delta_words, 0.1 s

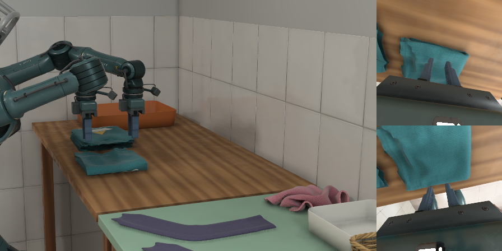R -320 459 1960, 1 100 0, 34 0 -94, 30. L -177 458 2011, -1 100 0, 35 1 -94, 30. Base. Camera 562, 0 21 98, 100 -1 0

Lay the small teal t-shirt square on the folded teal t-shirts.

R right 0 L right 0 B500498500
